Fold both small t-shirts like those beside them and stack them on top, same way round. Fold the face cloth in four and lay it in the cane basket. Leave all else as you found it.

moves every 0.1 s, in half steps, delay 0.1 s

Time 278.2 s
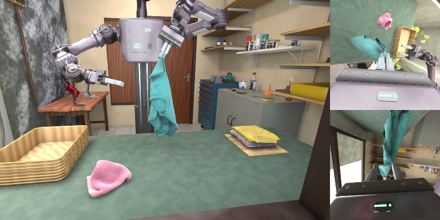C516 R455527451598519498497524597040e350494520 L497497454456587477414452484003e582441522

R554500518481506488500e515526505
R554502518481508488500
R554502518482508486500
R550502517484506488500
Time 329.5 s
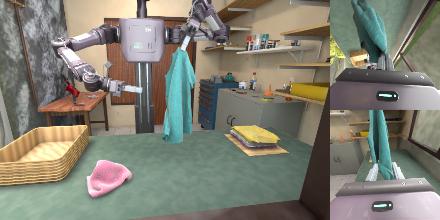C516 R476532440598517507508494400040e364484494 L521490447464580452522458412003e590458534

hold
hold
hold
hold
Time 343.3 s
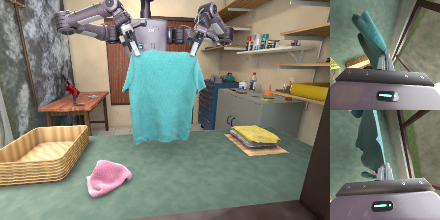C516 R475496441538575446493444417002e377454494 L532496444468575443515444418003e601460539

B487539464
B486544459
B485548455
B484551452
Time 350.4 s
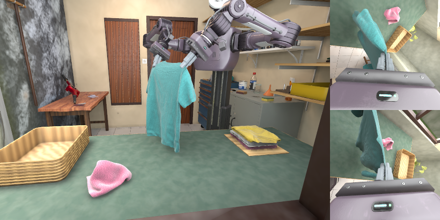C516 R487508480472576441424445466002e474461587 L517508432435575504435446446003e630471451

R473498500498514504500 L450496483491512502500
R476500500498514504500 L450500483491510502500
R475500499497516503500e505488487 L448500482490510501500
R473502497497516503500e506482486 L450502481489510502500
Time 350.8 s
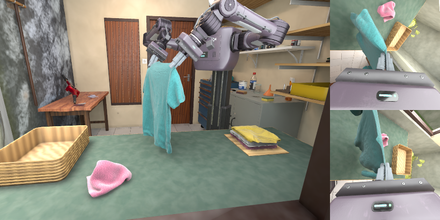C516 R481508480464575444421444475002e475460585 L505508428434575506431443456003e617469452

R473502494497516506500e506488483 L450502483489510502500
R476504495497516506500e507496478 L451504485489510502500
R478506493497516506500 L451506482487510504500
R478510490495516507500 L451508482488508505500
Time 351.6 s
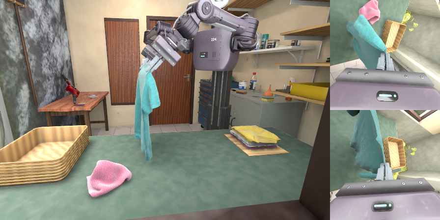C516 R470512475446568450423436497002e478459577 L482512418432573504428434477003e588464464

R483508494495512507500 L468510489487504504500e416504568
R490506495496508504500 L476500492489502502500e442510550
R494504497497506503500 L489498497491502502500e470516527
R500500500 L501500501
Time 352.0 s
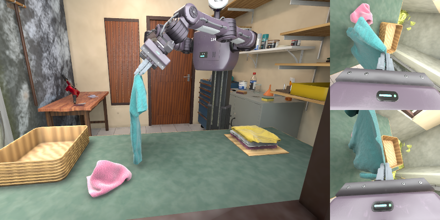C516 R466514473440564452426433505002e479460573 L473514415430572500429431486003e575465474

R504500502 L511502503
R511504503 L518508505e508504490
R518510505501500499500 L525514507500500497500e525498474
R529520506500500497500 L536522510500500494500e544498460
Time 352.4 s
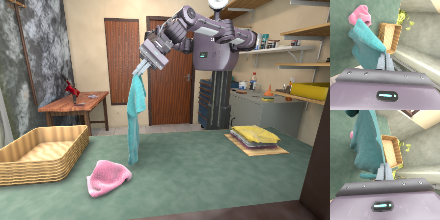C516 R467515473439564453426433506002e479461573 L474515415430571500429431487003e578465472

R538528506500500494500 L545528511500500494500
R545532508 L552534512502500496500
R548536508502500496500 L555538512500500494500
R551540508500498494500 L556542511500500494500
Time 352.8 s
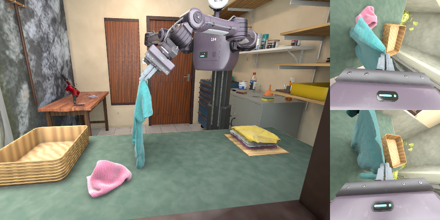C516 R475522473441566453424435505002e480464570 L482522416433574501426434486003e593467461

R549540509500498494500 L552542512502500496500
R548542511502500496500 L549544512502500496500
R546542509502500496500e514508474 L545540511499500496500
R546542509502500496500e517498474 L546542509499500496500
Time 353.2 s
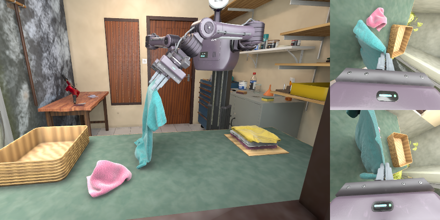C516 R485532475444568453421438504002e482467566 L493532418436577501424436486003e605471455

R546540509500500497500e515506475 L549542509502500496500
R546542509500500497500e512516478 L549542509502500496500e529524490
R545544511502500496500 L546542509
R543542512502500496500 L545544511500502497500
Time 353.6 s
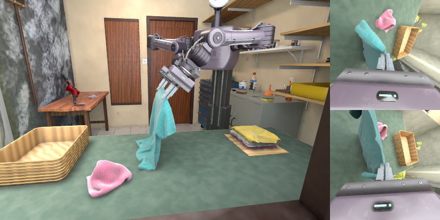C516 R495542476446570453420440503002e486470560 L503541419438578501422439486003e615477453

R543538509499500496500 L542538508499502496500
R545542511500500497500 L545544511500500494500
R545542511500498497500 L545542511
R545542511502498496500 L546542509500500497500
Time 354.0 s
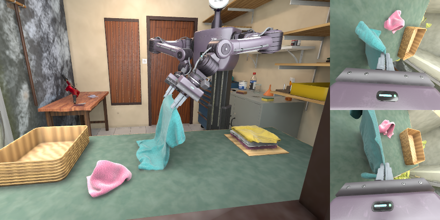C516 R505551477448572453418442502002e489476556 L513551421440580502421441486003e623480452

R545542511502500496500 L545540508499500496500
R545542511500500497500 L543542509499500496500
R545542511499500496500 L543542509500500497500
R543544509500500494500 L543542509502500496500
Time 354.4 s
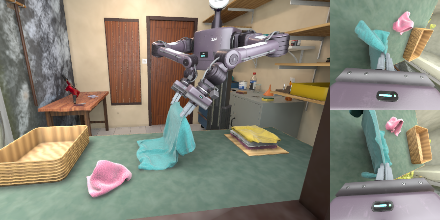C516 R516562479451573453416445502002e494482552 L524562422442582502419443486003e630483452

R543544509 L543542509
R545542511500498497500 L543542509500500497500
R545542511 L546544509499500496500
R543542509500500494500 L543542509499500496500
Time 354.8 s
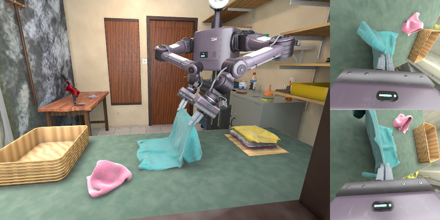C516 R525571480453575453415447500002e500489548 L533571423444583503418445486003e636486453

R545542511 L545542508500500494500
R545542511502500496500 L543542509
R545542511500498494500e521532497 L542542508500500497500
R543542509500498494500e521532500 L545542508500500494500
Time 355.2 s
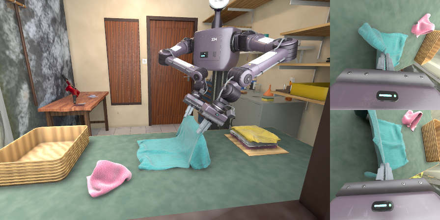C516 R535581481455576454414449500002e506496546 L542581424447585503416448485003e640489454

R543542509500500494500 L545542508500500494500
R546542509500498494500 L545542511500502494500
R545542511502498493500 L546542509500502492500
R545542511500498492500 L545542508500500492500e497504500
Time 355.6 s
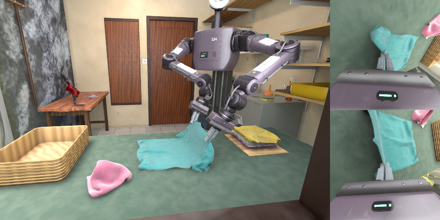C516 R545591483459578454412453499002e512502545 L552591426451587504414452486003e643491455

R545542511500498492500 L545542508500500492500e499506501
R546542509502498490500 L546540506500500492500
R546540509500498492500 L548542508499500493500
R548542511502498493500e527530506 L546542509499500493500
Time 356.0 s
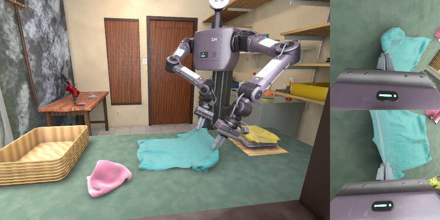C516 R555601484464581454409459497002e518506544 L562600427456590505411457486003e645492456

R546540509502498493500e523540517 L546540509500500494500
R541536509500500494500e520538517 L541536509500500494500
R535530509499500496500e521530514 L534530507500500494500
R527522508e515522511 L525522507
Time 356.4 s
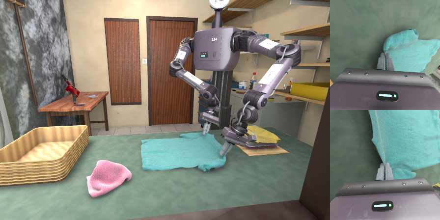C516 R564609485468583454407462496002e523514548 L572610428460592505409461486003e646495457

R518514505500500497500e511514506 L518514505
R510506505e506506503 L511506503499500499500
Re501500501
hold
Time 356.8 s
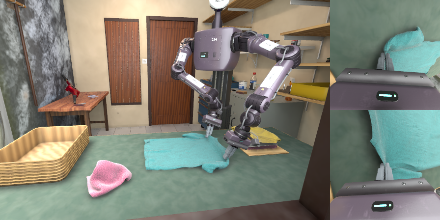C516 R568612486469583454407464496002e525516549 L575612429461592505408462486003e647495458

hold
L500498503
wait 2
L499498501
hold
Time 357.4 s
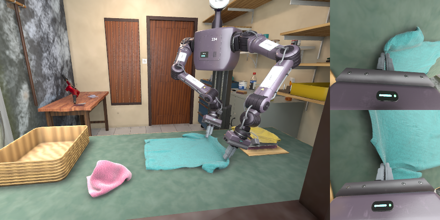C516 R568612486469583454407463496002e525516549 L575613429461592505408462486003e646495458

R500500503
hold
R500498503
hold
hold
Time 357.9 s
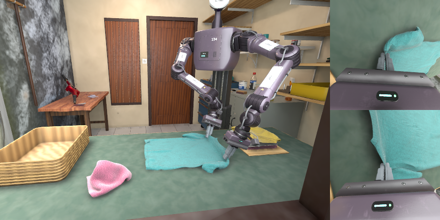C516 R568612486469583454407463496002e525516549 L575613429461592505408462486003e646495458

R500496503500498500520 L500494503500500500519
R500494503 L500492503
hold
hold
hold
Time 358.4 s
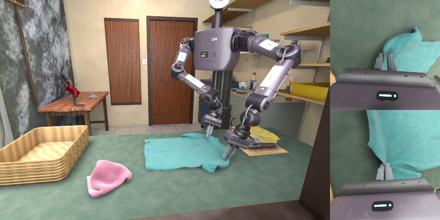C516 R568612486469583454407463495013e524516549 L575612429461592505408462486022e647495458

R500498503
hold
R500496503 L501496504
R504490507500500497500 L504490504
R508482512497498494500 L510482502500500497500
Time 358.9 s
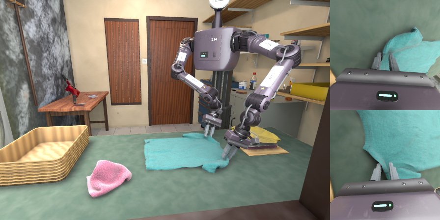C516 R568611486470584454407464495022e524516549 L575611429461592505408462486022e647494458

R511474515496498493500 L514472501502500496500
R509466516498498489500 L514462503500500494500
R499458514499500484500 L506454503500498492500
R487454509502506482500 L496452504501496486500
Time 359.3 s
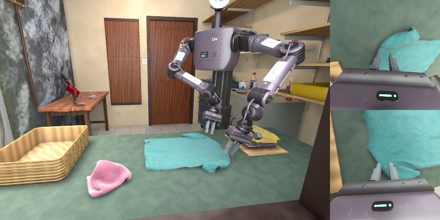C516 R570604489478585452404472495022e516514551 L578604429466594505407467485022e651490457

R476458506504512480500 L487458504502496485500
R469466501502516482500 L484466506501496486500
R466472498504520483500 L484470506499496487500
R467476500504520483500 L483474508499494490500
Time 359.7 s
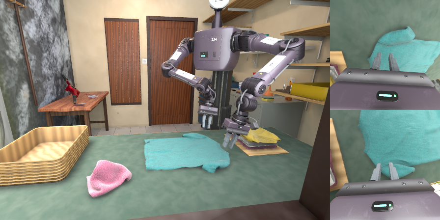C516 R563596489485589457401487506022e507513557 L575596429476597505404477482022e647487455

R466478501502520485500 L485476508499494490500
R466476501503522486500 L487476506499494490500
R466476501505522487500 L486476505499494493500
R466478501502522487500 L487478504497494494500
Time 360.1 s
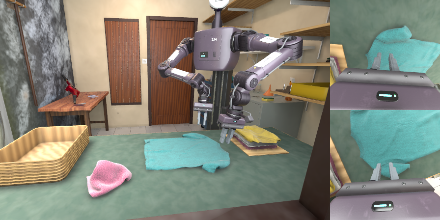C516 R555590489489592462403499524022e503514562 L571591430483598503404484477022e644486454

R466478501502524487500 L487476504499494496500
R463478501503524489500 L486476505499492496503
R463478501503522489500 L487476504497492497500
R464480503502522490503 L489478502497494497500
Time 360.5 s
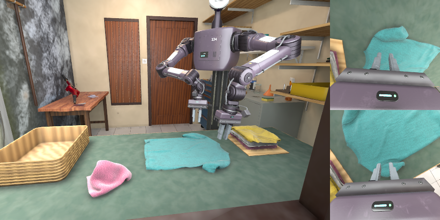C516 R548586488491593465408506538022e499514566 L568586430485599501405486472022e642485454

R464480503502524490500 L490478501499494496500
R464480503503524489505 L489480502499492496500
R463480501502524490500 L489480502497492497500
R463482501503524492500 L490480504497492497504
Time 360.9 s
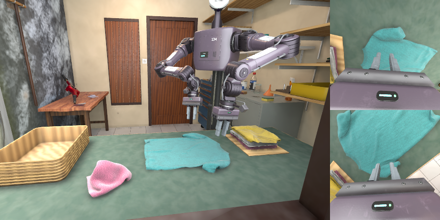C516 R540582488492594468417512555027e497514569 L566582430488599499406488467025e639484453

R466484501503524492500 L490482504499492499500e486490497
R466484501502524490504 L490484504499492499500
R464486503500526492500e487486501 L491484502497492497500
R463486501502526493500e483474496 L493486504497492497505
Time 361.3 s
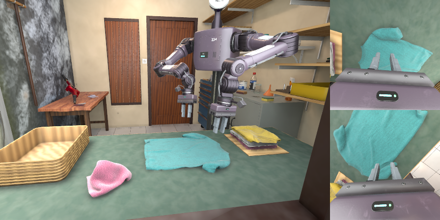C516 R532579488493596471430516570031e495512570 L564579430490599497408489461029e637482452

R463488501502524493500e482470495 L490488504497492500500
R466490501502524493504e482470495 L491490502497492500500
R469492501502522493500e483470494 L494492503499492499500
R472492501500518494500e485472495 L496492501500494500500
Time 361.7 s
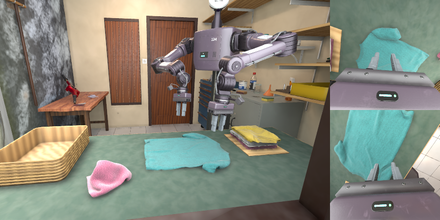C516 R524577488494596474445518582035e491506570 L562577430491599495411489456034e636481452

R477494502500514497500 L496494501499496501500
R486496502501510499500 L497494503497496500503
R494496503
R498498504500502500500 L500498503500500500500
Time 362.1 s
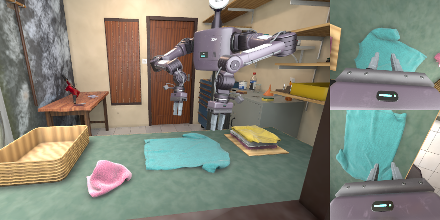C516 R521576487493597475452519586035e490504569 L561576430491599493412489454037e635481452

hold
hold
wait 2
B501498502
B503493509
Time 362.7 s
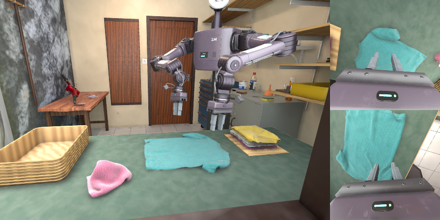C516 R520576487493597475452519586035e489504569 L561576430490599494412489454037e635481452

R500498503 B507486520
B511479530
B515472539
L496498504 B519466548
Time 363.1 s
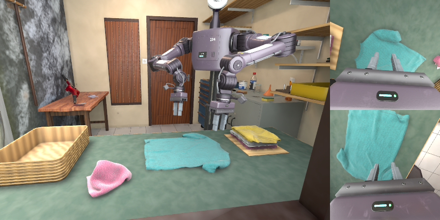C516 R520576484495597475446519582035e481504563 L564576430491599493416488448037e636481458

B522461556
B524457563
B526454569
B529451573
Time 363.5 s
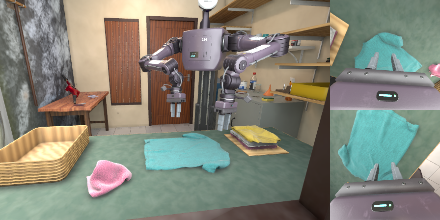C516 R517576475500597474433519571035e465504544 L571576430492599491426489433037e637481472

B530448576
B531447578
B531447578
B531448577
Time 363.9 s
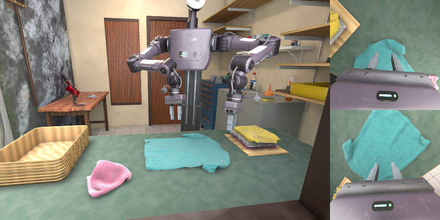C516 R517576464506597475418519553035e450504518 L580576432495599490444489418037e635481488

B530449575
B528452572
B526455566
B523459559
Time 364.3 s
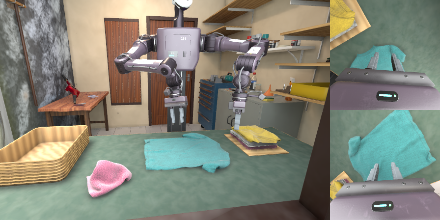C516 R521576451512597477407519531035e443504491 L589576436497599489466489406037e629481503

B520464553
B516470545
B513476535
B509482525
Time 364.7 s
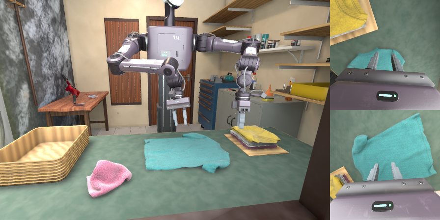C516 R523576445515597479404519519035e441504473 L593576439499599489479489403037e624481511

B505489515
hold
hold
hold
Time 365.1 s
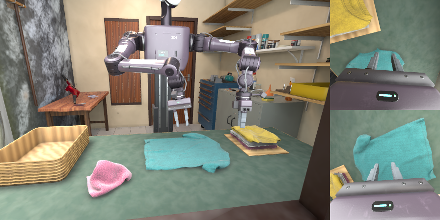C516 R524576444515597479403519515035e441504470 L594576441499599489483489402037e623481513

hold
hold
hold
hold
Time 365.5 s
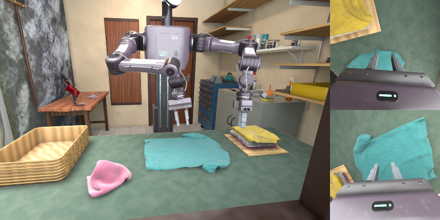C516 R525576444515597479403519515035e441504470 L595576441499599489483489402037e623481513

hold
hold
R497498503 L497498503
R493498498501504499500 L493496498
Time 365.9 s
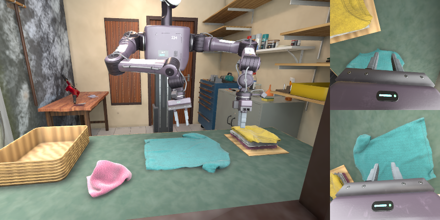C516 R525576444515597479403519515035e441504470 L595576441499599489483489402037e623481513

R486496494503510500500e499486493 L487496495500498500500
R479494489504516499500e495476488 L483494491503496500500
R475492485506520497500e492472488 L478492488503494500500
R471492483509524498500e491472490 L472490485501494499500
